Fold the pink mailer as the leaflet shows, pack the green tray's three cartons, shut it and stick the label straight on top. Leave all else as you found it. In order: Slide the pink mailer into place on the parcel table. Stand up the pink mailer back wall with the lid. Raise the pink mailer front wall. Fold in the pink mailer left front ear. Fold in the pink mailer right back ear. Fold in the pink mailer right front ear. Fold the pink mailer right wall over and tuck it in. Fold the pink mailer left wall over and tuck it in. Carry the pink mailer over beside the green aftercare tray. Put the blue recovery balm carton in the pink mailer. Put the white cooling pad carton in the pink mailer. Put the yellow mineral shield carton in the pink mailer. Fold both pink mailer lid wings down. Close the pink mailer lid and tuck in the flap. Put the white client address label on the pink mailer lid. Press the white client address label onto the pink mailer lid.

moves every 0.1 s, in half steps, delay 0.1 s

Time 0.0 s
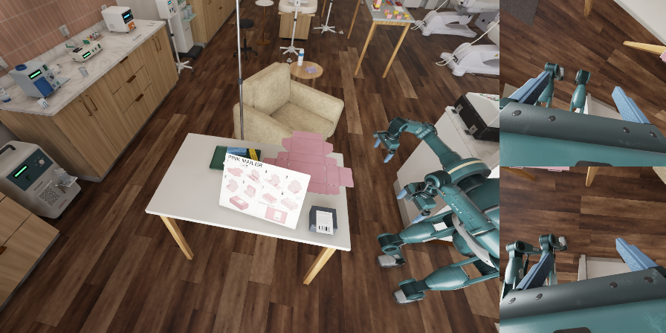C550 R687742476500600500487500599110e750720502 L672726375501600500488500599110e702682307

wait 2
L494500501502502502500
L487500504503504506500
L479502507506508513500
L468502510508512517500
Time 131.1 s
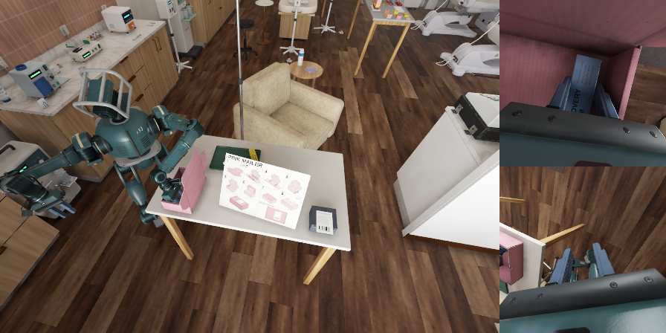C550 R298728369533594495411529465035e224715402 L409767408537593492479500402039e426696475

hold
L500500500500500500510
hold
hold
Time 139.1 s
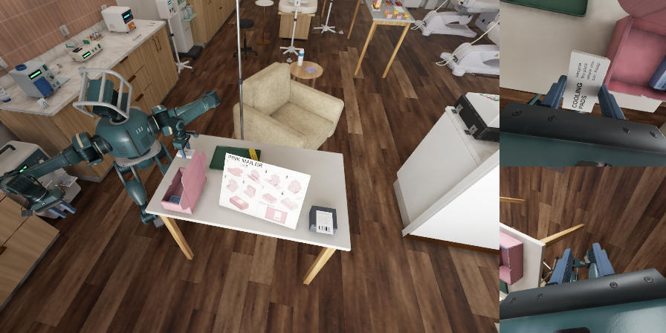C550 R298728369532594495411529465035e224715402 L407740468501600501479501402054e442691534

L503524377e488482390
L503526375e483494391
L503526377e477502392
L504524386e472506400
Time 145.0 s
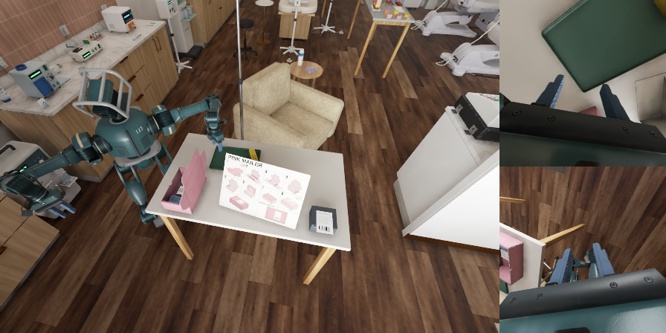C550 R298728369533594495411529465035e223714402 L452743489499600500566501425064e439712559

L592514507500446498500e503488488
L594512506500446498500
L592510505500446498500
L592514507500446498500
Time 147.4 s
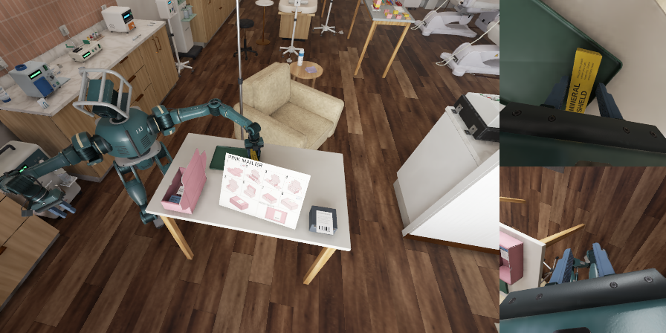C550 R298728369533594495411529465035e223714402 L504768494500600500598500522049e445709541

hold
hold
L500500500500500500495
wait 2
L500500500500500500495
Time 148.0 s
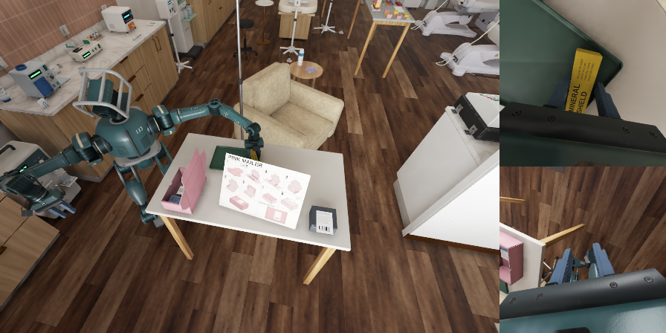C550 R298728369533594495411529465035e223714402 L504768494500600500598500522044e445709541

hold
L500500500500500500495
hold
L500500500500500500495
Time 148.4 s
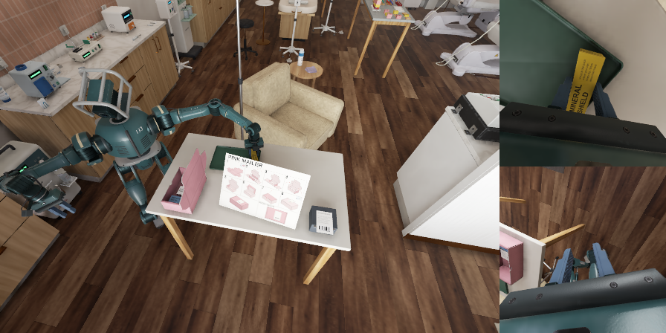C550 R298728369533594495411529465035e223714402 L504768494500600500598500522036e445709541

hold
hold
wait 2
L500450500500500500505
L496400500500502500500
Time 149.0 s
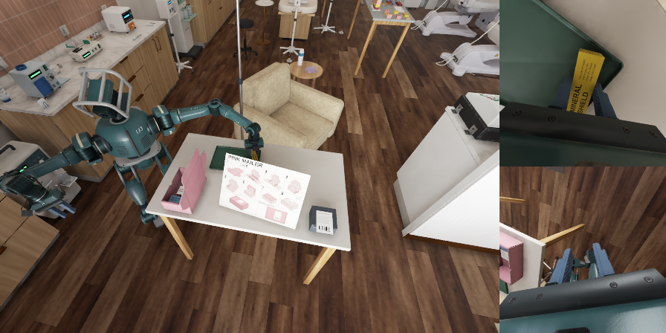C550 R298728369533594495411529465035e223714402 L504768494500600500598500522035e445709541

L476388497500514500500
L454410496500526500500
L432442494500540500500
L414472491500550500500
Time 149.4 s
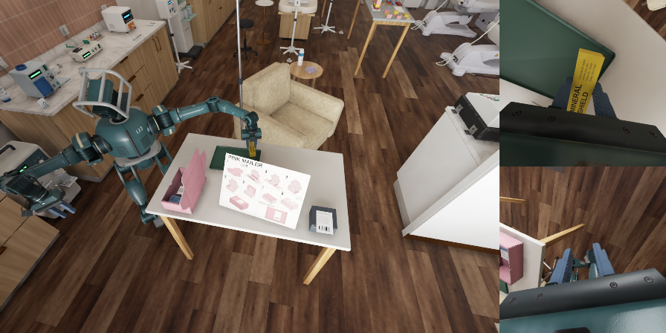C550 R298728369533594495411529465035e223714402 L499747494500600500599500511035e444704544

L408492491502554500500e486512545
L406500490502556502500
L406502490500554502500
L404502490500554502500
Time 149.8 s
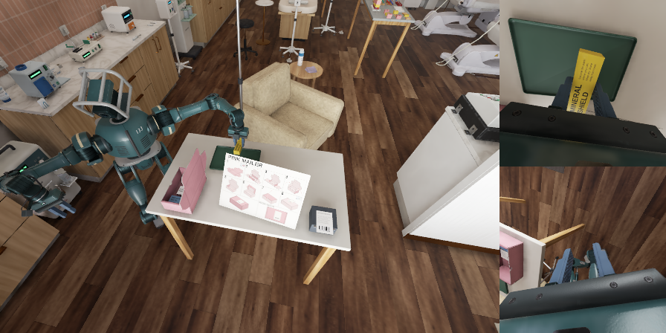C550 R298728369533594495411529465035e223714402 L479743492501600500596499472035e441707554

L406502490500556502500
L404502490500556502500
L404502490500556502500
L404502490502556502500
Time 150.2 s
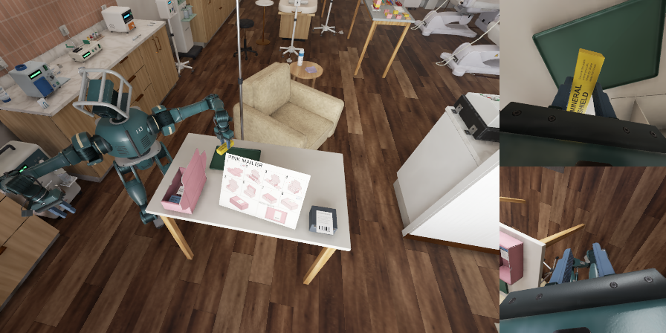C550 R298728369533594495411529465035e223714402 L459743490501600500576499436035e439711559

L406502490502554502500
L406502490500554502500
L404502490500556502500
L405500488500556502500
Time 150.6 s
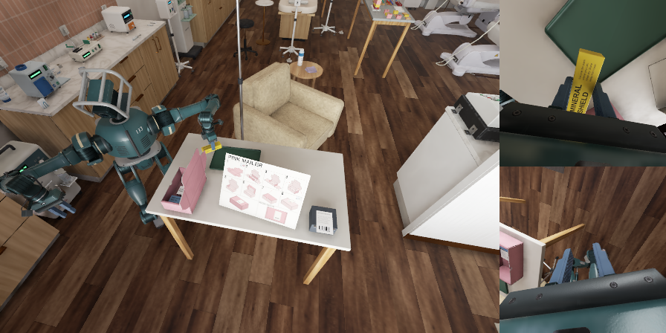C550 R298728369533594495411529465035e223714402 L439743488501600500544499410035e439712560

L407500488500554502500e504472480
L405502484502556502500e508460471
L418502466502552502500e510444449
L433504441500544502500
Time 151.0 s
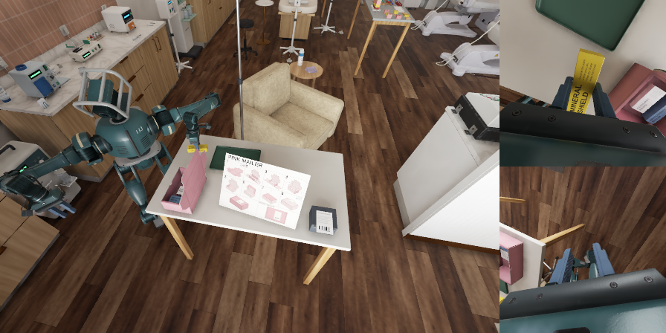C550 R298728369533594495411529465035e223714402 L418743486501600500503500400035e440706555

L465506413500528502500
L500506391500512502500
L517506381500504502500
L521508380e497470397
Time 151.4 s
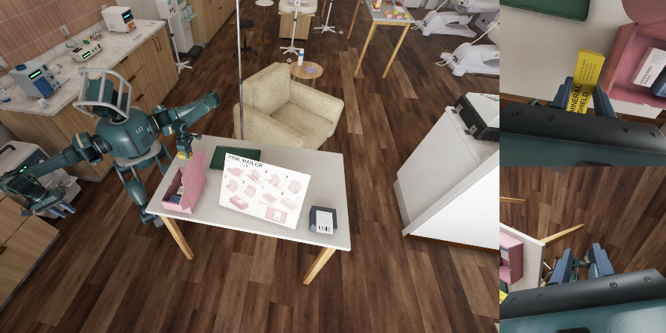C550 R298728369532594495411529465035e223714402 L410744469501600501480501402035e442693536

L523508382e490476400
L521508396e489486412
L514506433
L505502474
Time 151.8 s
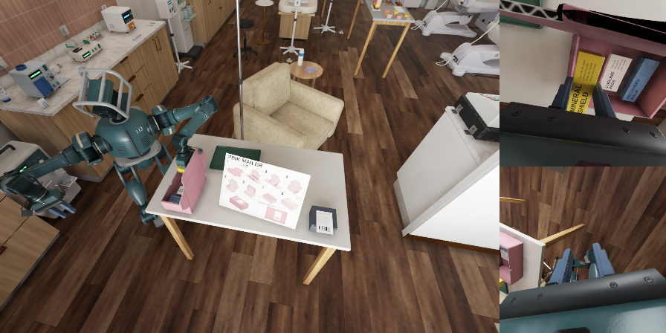C550 R298728369533594495411529465035e223714402 L415745444500600501480501402035e441688514

hold
hold
L500540500500502500500
L500580500
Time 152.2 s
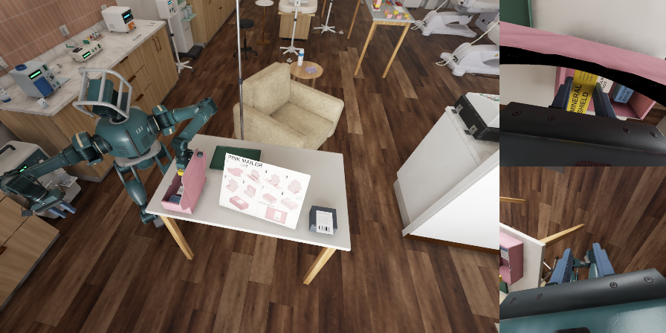C550 R298728369533594495411529465035e223714402 L415745441500600500480500402035e440688512

L500594500
L500584500e507528489
L500558500
L500536500
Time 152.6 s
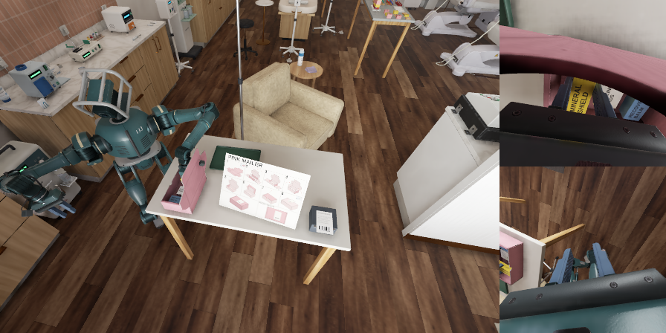C550 R298728369532594495411529465035e223714402 L415763441500600500479500402035e443695510

L500516500
hold
L500502500
hold
L500500500
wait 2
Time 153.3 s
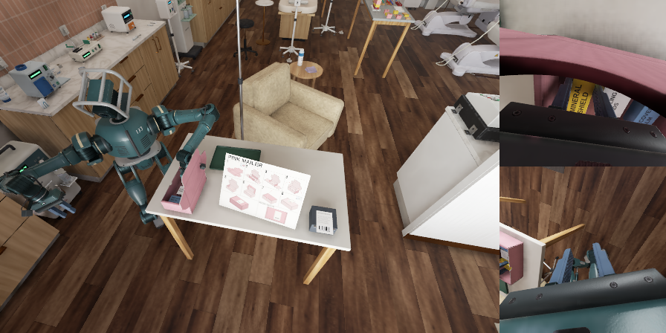C550 R298728369533594495411529465035e223714402 L415768441500600500479500402035e443696509

hold
L500500500500500500510
hold
hold
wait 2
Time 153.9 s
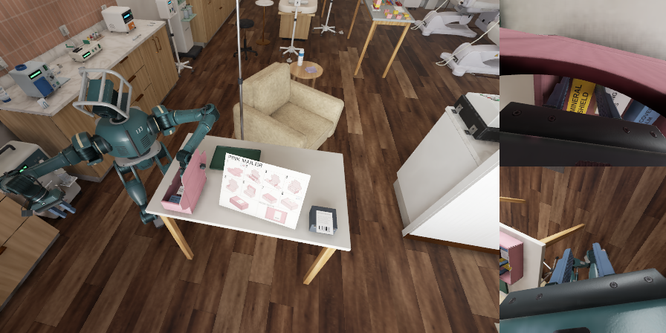C550 R298728369533594495411529465035e223714402 L415768441500600500479500402045e443696509

hold
L500498500
L500466500
L500424500
L500402504498500500500
L499402510e489464523
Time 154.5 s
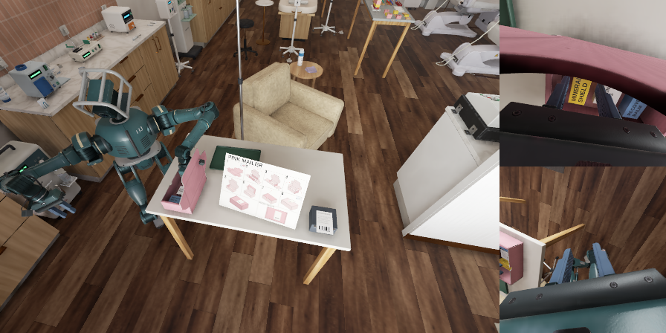C550 R298728369533594495411529465035e223714402 L415757441500600500479500402045e442694511

L502420534492496497500e496472552
L502442565485490494500
L503458585481488494500
L505464591481486492500
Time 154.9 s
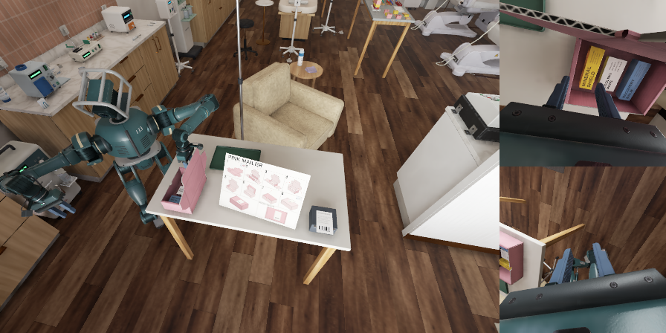C550 R298728369533594495411529465035e223714402 L415741451503600491483492402045e442689523

L505466589481486492500
L505468589481488494500
L505468589481488494500
L504470583483488492500
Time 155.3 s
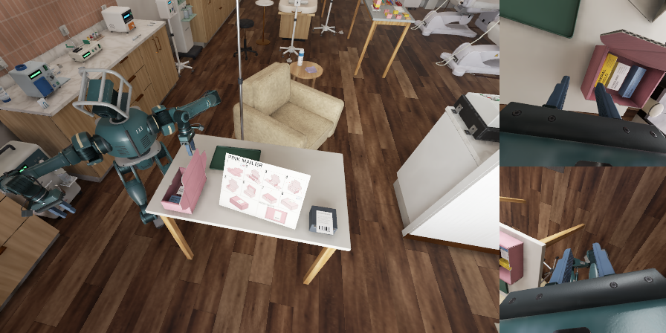C550 R298728369533594495411529465035e223714402 L417733471511597476492477403045e441698548

L503480553491492495500
L501492520
hold
hold
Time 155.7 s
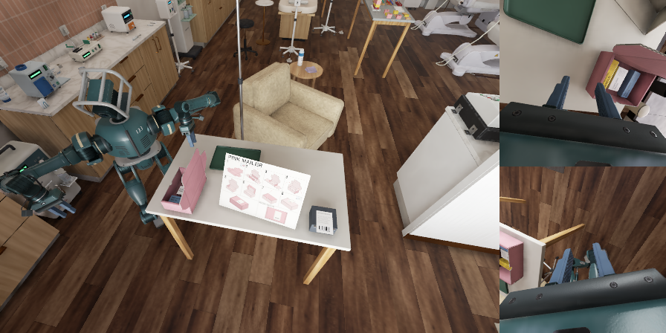C550 R298728369533594495411529465035e223714402 L417730481515594470496471405045e438707560

hold
B500498503
B500494510
B499489519
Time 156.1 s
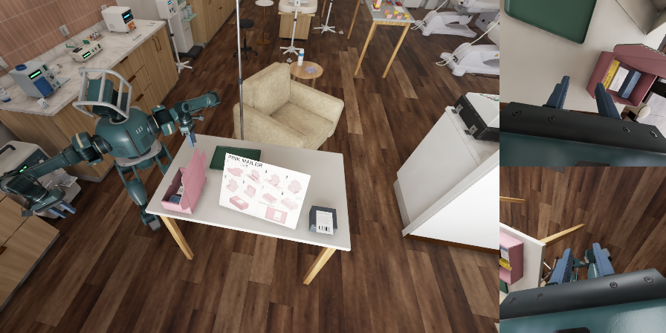C550 R299728369533594495411529464035e223714402 L417730481515594471497471404045e438707560

B499485527
B499480535
B499476542
B499473548
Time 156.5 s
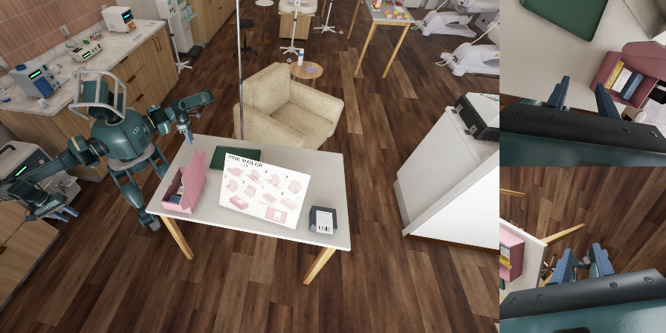C550 R305728363533594498415529456035e226714391 L412730486518595472505471404045e428707566

B499470553
B499467558
B499465562
B499464564
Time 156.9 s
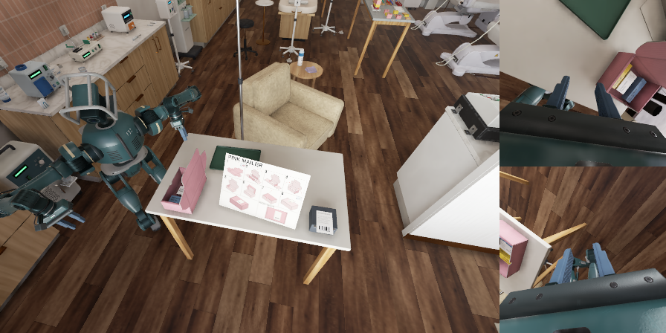C550 R317728356533594504423529443035e234714371 L402730495522594476521471407045e405707575

B499464564
B499463565
B499463564
B500465562
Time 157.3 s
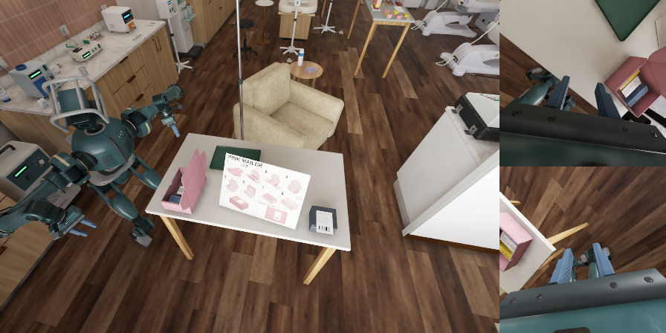C550 R332728349531594510436529429035e249714348 L389730502526594480539471413045e376707582

B500467560
B499469555
B499472549
B499476543
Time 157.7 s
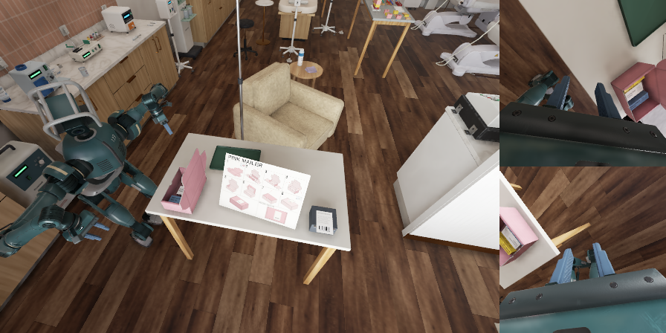C550 R347728346529594516450529419035e266714329 L376730507529594485554471421045e349707583

B499480536
B499484528
B499489520
B499494511
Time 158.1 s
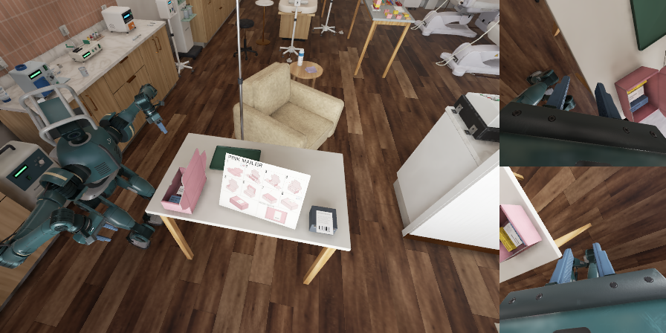C550 R356728345527594518458529414035e278714320 L368730508531594489562471427045e331707581

hold
hold
hold
hold
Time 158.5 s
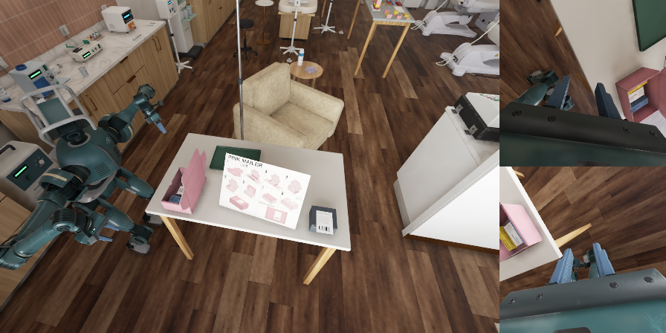C550 R357728346527594519459529413035e280714318 L367730508531594489563471428045e328707580

R539500529500498500500 L543500475500518500500
R579500560 L587500452500536500500
R598504571500496502500 L605502447500544500500
R594500572 L604498444500544500500e562458457
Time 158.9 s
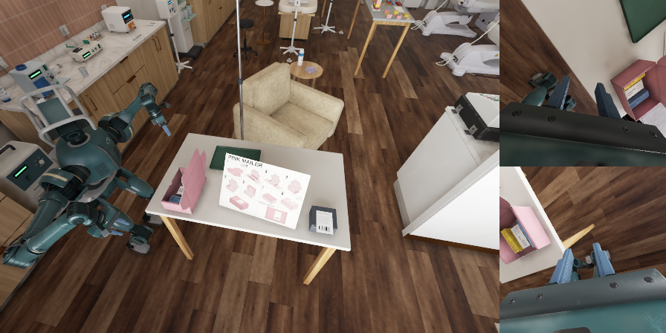C550 R368729354526595519460529413035e290713319 L379730502528595484549472418045e334703577

R590498570 L600498444500544498500e563462451
R592498568502502500500 L602500444500544498500e565470446
R583494559509516509500 L604500444498542500500e568476436
R571488545518534516500 L602496444498538502500e567480430
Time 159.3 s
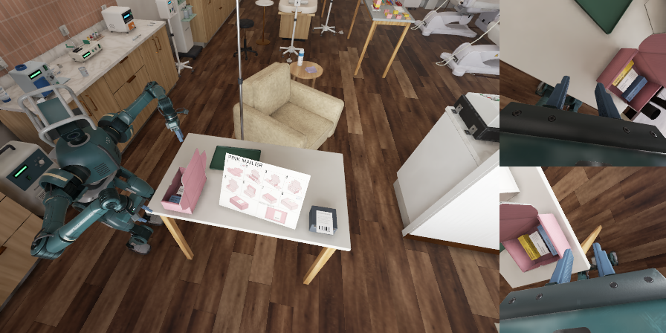C550 R389728369524595521459529414035e313710326 L401730490521595476520472406045e348695566

R553486527522542519500 L589492449493514511500
R538486515522544519500 L577486451487488521500
R531484510522544521500 L555484461487470527500
R529484510522544521500 L536484472486462529500
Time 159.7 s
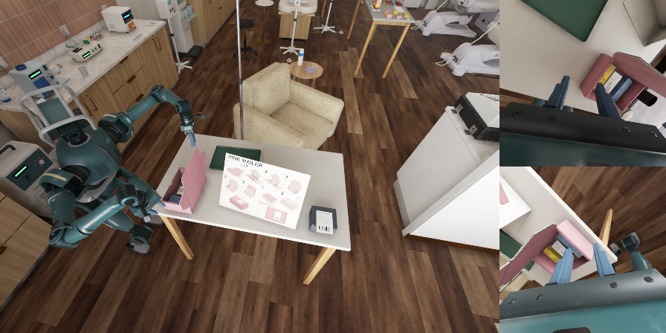C550 R400725374517594530430533437035e326707335 L419728479508595469520468408045e362691550

R529484510522544521500 L527482479486458529500
R529484510522544521500 L523484481488456529500
R529484508522544519500 L523484481488456529500
R529484508522544519500 L523484481488456529500
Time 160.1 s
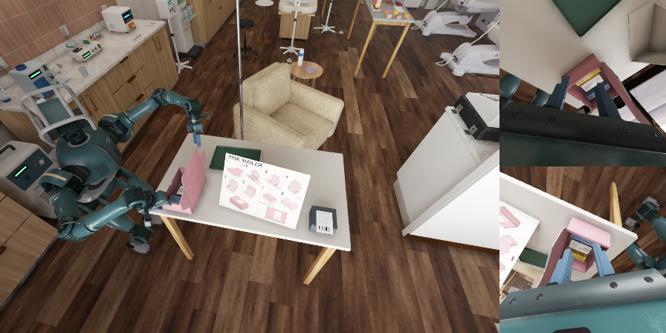C550 R406722376513591540409527470035e332705340 L425725474498592461555469423045e367690541

R529484510522544521500 L523486481489458527500
R531484510522544521500 L523484479489458527500e512494467
R531484508524544521500 L525484479488456529500
R529484508522540519500 L525484479488456529500
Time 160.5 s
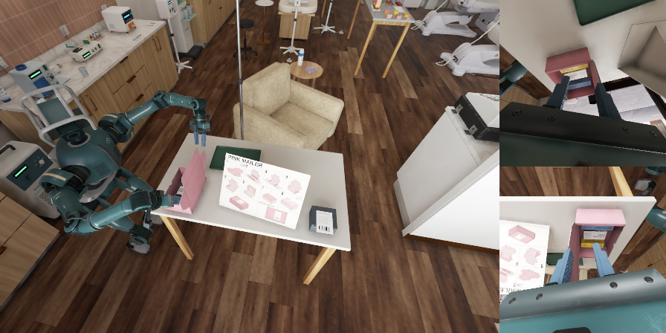C550 R413718378515585551401514506035e337704345 L430721469493588452583478448045e371690533

R517490506513526512500 L525486481488458529500
L522484483491460527500
R500500498 L514490488494476515500
L505496495498492504500
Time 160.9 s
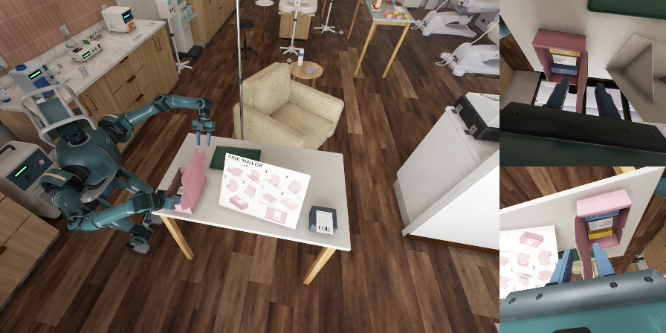C550 R416716379516582555403505522035e339703348 L435718465491582444597495477045e373691526

hold
hold
L500500500500500500500
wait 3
R502516512500510498495 L493510495500494498485
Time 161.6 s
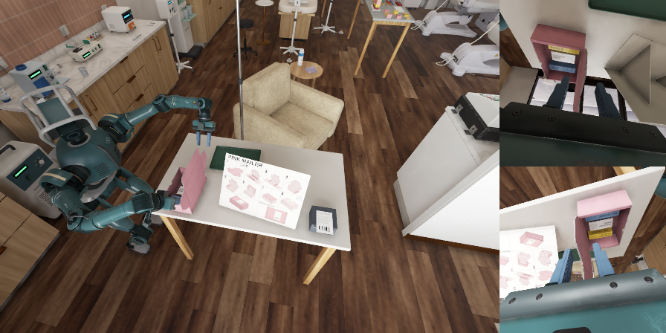C550 R416716379517582555402505522035e339703348 L436718465492582443598495479045e373691526

R505530527500516496500e479518471 L487520488499490496500
R504538529500512498500 L488528480
R509536525 L495536473
R511538524500500500500 L500542472500498500500
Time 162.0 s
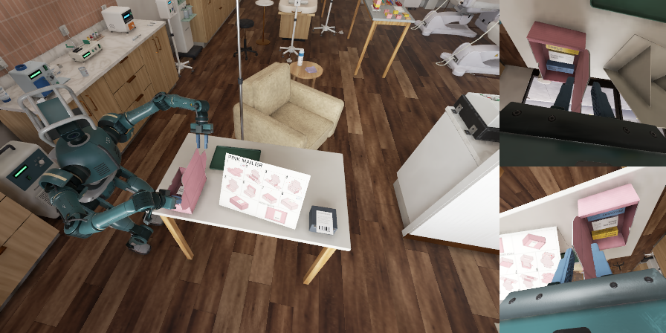C550 R417722383522581554405507529030e336706344 L433721463496581442598493483030e372692531

R511552528 L501540474
R507554523 L502526484
hold
hold
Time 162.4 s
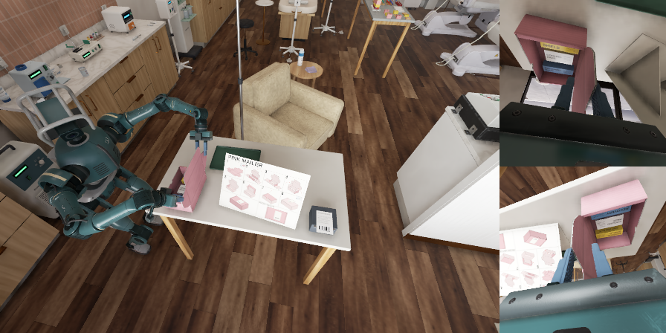C550 R418722386527580554406511531032e336707343 L432728457497581442598492484030e373694530

hold
hold
hold
L508504501
L512504501
